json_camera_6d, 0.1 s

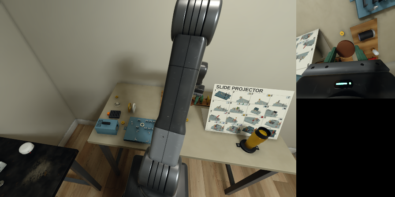R 254 13 818, 0 71 70, -93 -27 27, 59. Base. Camera 751, 0 -71 -70
{"arm": {"position": [0.254, 0.013, 0.818], "rotation": [-0.380, 0.653, -0.655, -0.925, -0.265, 0.272], "gripper": 0.059}, "base": [0.000, 0.000, 0.000]}

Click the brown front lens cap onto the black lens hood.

{"arm": {"position": [0.298, 0.028, 0.792], "rotation": [-0.380, 0.652, -0.656, -0.925, -0.261, 0.277], "gripper": 0.049}, "base": [0.000, 0.000, 0.000]}
